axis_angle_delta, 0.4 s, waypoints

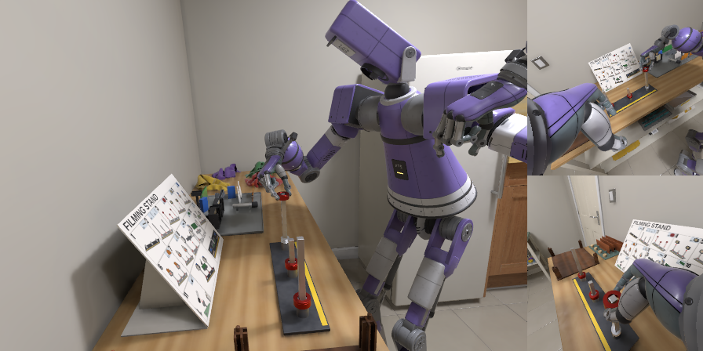R 434 -114 998, -13 57 -81, 97 24 1, 21, tips 16 22 124, 15 70 125, 7 45 62, -10 44 56. L 259 294 1163, -13 -22 -97, -86 50 0, 29, tips 15 -16 124, 15 -78 125, 7 -43 74, -10 -40 66. Base. Camera 858 626 1283, -43 -87 -25, -89 46 -6

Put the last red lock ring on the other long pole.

right position: 0.1 0.0 -2.6; rotation: -0.01 -0.02 1.00 14.7; gripper: 0.6; thumb: 0.1 1.2 -0.2; index: 0.2 -1.2 -0.3; middle: 0.0 0.0 0.0; ring: 0.0 0.0 0.0
left thumb: -0.1 0.1 0.0; index: 0.0 0.0 0.0; middle: 0.0 0.0 0.0; ring: 0.0 0.0 -0.1
base: 0.0 0.0 0.0
